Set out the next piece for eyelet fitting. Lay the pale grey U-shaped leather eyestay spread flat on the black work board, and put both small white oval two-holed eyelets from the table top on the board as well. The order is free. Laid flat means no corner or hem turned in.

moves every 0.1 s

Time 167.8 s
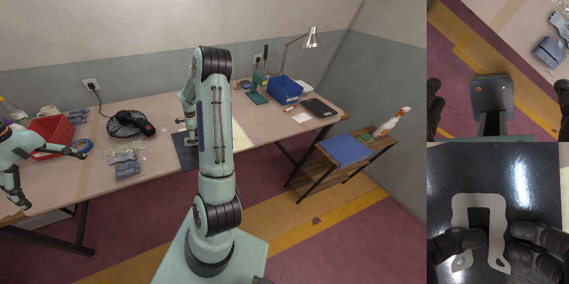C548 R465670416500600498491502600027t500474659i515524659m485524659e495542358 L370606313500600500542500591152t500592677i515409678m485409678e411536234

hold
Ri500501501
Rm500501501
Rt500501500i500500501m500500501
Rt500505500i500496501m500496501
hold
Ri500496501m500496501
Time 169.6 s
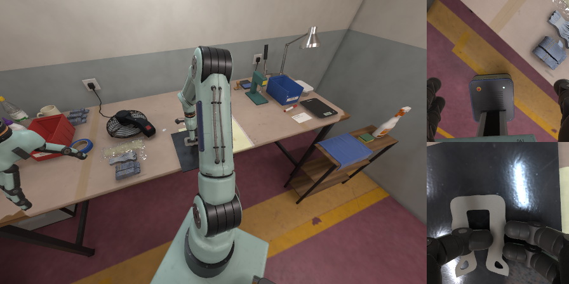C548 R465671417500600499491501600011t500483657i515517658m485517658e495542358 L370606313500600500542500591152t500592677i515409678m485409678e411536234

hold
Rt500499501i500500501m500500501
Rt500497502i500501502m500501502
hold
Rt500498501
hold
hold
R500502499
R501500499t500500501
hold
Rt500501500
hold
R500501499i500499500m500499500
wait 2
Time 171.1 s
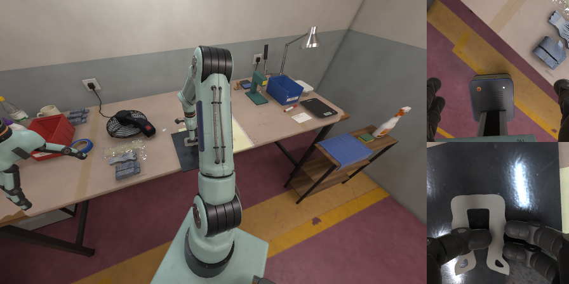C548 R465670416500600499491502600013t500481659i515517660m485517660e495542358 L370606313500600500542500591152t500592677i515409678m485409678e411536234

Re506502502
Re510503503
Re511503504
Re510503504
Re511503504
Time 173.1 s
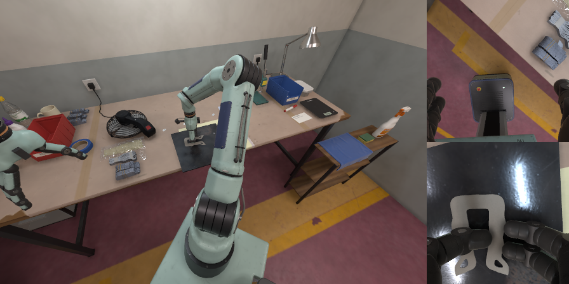C548 R465670416500600498491502600013t500481659i515516660m485516660e517551365 L370606313500600500542500591152t500592677i515409678m485409678e411536234

Re514511505
Re512509505
R501499500
R501498500
R500496500
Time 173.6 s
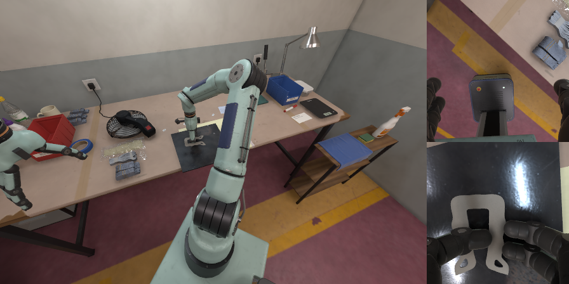C548 R465670416500600498491502600013t500481659i515516660m485517660e521554366 L370606313500600500542500591152t500592677i515409678m485409678e411536234

R500494500501500500500
R500492500505498500500
R499490500508496501500
R498488499510494502500
R499487499511492503500
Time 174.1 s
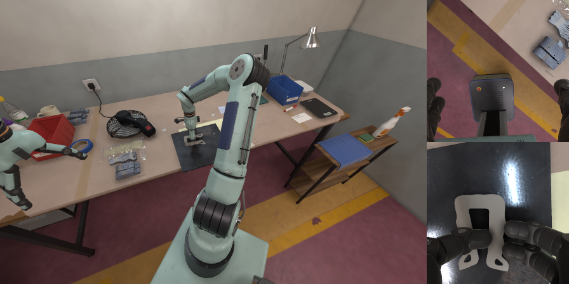C548 R465666416499600508486492599013t500481659i515517660m485517660e521548361 L370606313500600500542500591152t500592677i515409678m485409678e411536234

R499487500512490504500
R499487500513490505500e503480475
R499487500513490505500
R499488500513490504500
R498489500512490504500
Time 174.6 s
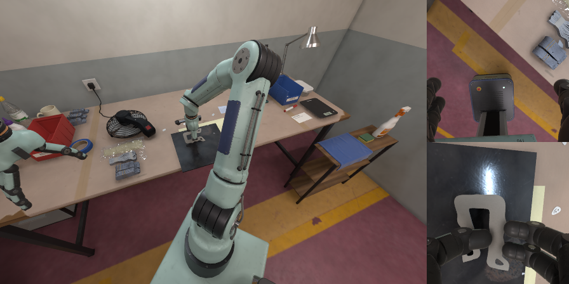C548 R464659417488595530470468590013t500481659i515517660m485517660e521537347 L370606313500600500542500591152t500592677i515409678m485409678e411536235

R499489500511490505500
R499489500511490506500
R499489500511489506500
R499489500510489506500
R499490501510490507500
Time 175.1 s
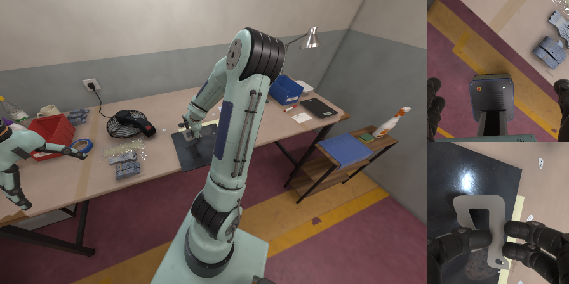C548 R463652417472585544458448574013t500481659i515517660m485517660e517528336 L370606313500600500542500591152t500592677i515409678m485409678e411536235

R500491501510490507500
R499490501510490507500e490494491
R499490501511490506500
R500491499510491505500
R510497494
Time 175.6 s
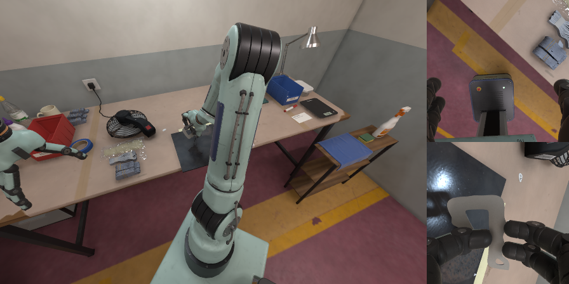C548 R462647418455572553453431555013t500481659i515517660m485517660e513526332 L370606313500600500542500591152t500592677i515409678m485409678e411536235

R517502489
R518506486500500501500
R519510486
R519512487
R519513487499500499500
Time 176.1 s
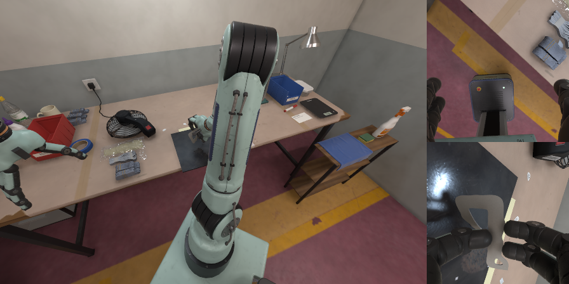C548 R472651411453571553454429553013t500481659i515517660m485517660e512525330 L370606313500600500542500591152t500592677i515409678m485409678e411536234

R518514487498500498500
R517514488497500497500
R517514489496500496500
R516514489495500496500
R514513489495500496500
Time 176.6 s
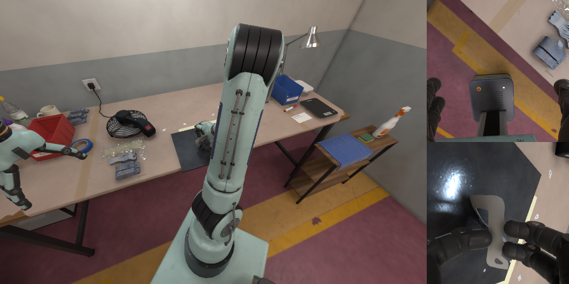C548 R481658405457576549450435557013t500481659i515517660m485517660e515526331 L370606313500600500542500591152t500592677i515409678m485409678e411536234

R511510492496500497500
R506505496498500498500
R502502499
hold
hold
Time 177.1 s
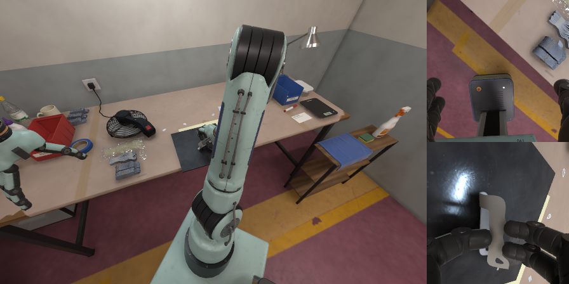C548 R484661403460579546448438560013t500481659i515517660m485517660e516526332 L370606313500600500542500591152t500592677i515409678m485409678e411536234

hold
Rt500498500i500503500m500503500
Rt500495500i500506500m500506500
R500499500t500494500i500507500m500507500
Rt500495500
hold
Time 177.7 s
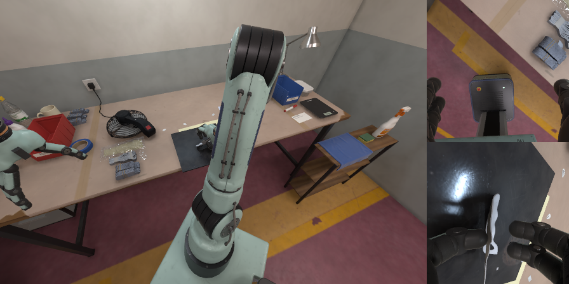C548 R484661403460579546448438559026t500475659i515523660m485523660e516526332 L370606313500600500542500591152t500592677i515409678m485409678e411536234

hold
hold
hold
hold
R501498498
R504497495499500499500
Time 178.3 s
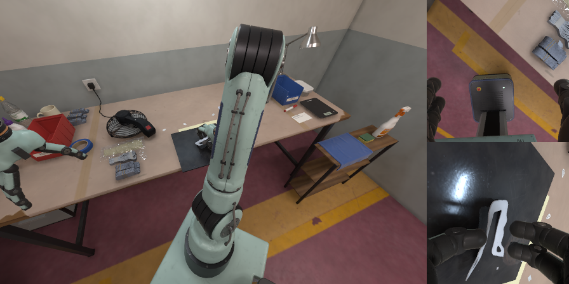C548 R484660402460579546448439560027t500475659i515524660m485524660e515526331 L370606313500600500542500591152t500592677i515409678m485409678e411536234

R506496492498500498500
R507495491497500498500
R507492492496500497500e486493487
R505489494495500496500e484492484
R503486495493500494500
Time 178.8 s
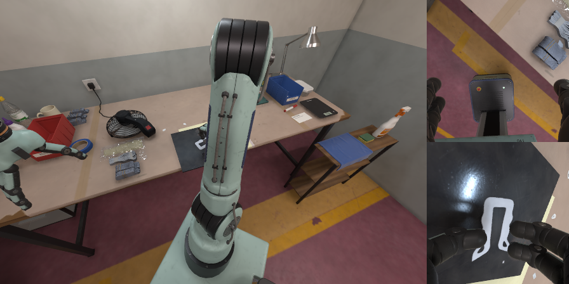C548 R487656398464584541445446564027t500475659i515524660m485524660e507522325 L370606313500600500542500591152t500592677i515409678m485409678e411536234

R503486497493500493500
R502486499493500494500
R500486500493500494500
R500486501492500493500
R500484500491500492500
